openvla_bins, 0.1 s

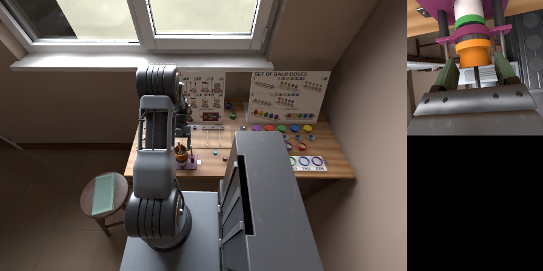R -108 55 810, -1 99 16, 100 1 0, 66. Base. Head -89 54. Camera 1547, 0 -58 -81

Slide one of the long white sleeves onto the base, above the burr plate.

128 123 120 128 128 128 92 128 128 128 128 128
